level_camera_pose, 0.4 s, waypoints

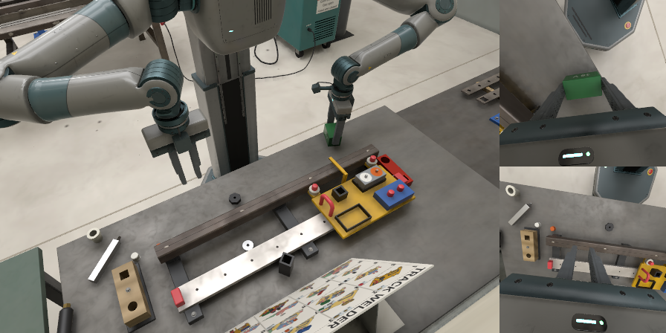R -175 577 478, 0 100 0, 89 0 46, 28. L 267 803 848, -1 100 0, -6 0 100, 83. Base. Camera 835, -4 76 65, 100 5 0
R456644370500600500589500546028 L567701462499600500494500600083 B500500500

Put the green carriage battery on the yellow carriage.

L567701462500600500494500600070
